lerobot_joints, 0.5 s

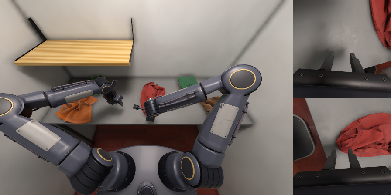R joints 2 42 52 127 -82 62 21, 368 -26 879, 38 0 -93, 92 -13 37, 30. L joints 49 41 69 113 -63 62 27, 443 199 889, 16 -13 -98, -36 -93 6, 41. Torso joints 462. Base. Head 0 52. Camera 48 1 1468, 61 0 -79, 0 -100 0
{"right_j1.pos": 2.3, "right_j2.pos": 42.2, "right_j3.pos": 52.4, "right_j4.pos": 126.9, "right_j5.pos": -81.8, "right_j6.pos": 62.2, "right_j7.pos": 21.0, "right_grip.pos": 28, "left_j1.pos": 49.5, "left_j2.pos": 40.5, "left_j3.pos": 69.2, "left_j4.pos": 112.9, "left_j5.pos": -62.5, "left_j6.pos": 61.9, "left_j7.pos": 27.3, "left_grip.pos": 38, "t1.pos": 461.6, "forward.pos": 0.0, "left.pos": 0.0, "turn_left.pos": 0.0, "pan.pos": 0.0, "tilt.pos": 52.0}

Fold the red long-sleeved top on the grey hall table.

{"right_j1.pos": 9.7, "right_j2.pos": 40.1, "right_j3.pos": 53.9, "right_j4.pos": 122.8, "right_j5.pos": -73.7, "right_j6.pos": 59.2, "right_j7.pos": 20.9, "right_grip.pos": 31, "left_j1.pos": 40.9, "left_j2.pos": 44.3, "left_j3.pos": 67.7, "left_j4.pos": 111.3, "left_j5.pos": -64.8, "left_j6.pos": 63.6, "left_j7.pos": 26.2, "left_grip.pos": 38, "t1.pos": 460.9, "forward.pos": 0.0, "left.pos": -0.1, "turn_left.pos": 0.0, "pan.pos": 0.1, "tilt.pos": 51.9}
